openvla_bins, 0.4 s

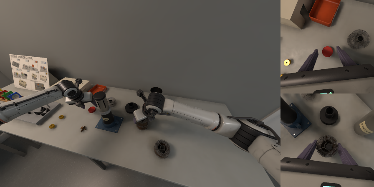R 10 152 566, -17 46 87, 90 -30 33, 79. L -354 87 661, -9 42 90, 98 -14 16, 74. Base. Head 7 41. Camera 554, 0 -75 -66

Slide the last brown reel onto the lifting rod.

130 129 124 128 128 128 204 128 128 128 128 128 128 147 128 128 128 128 128
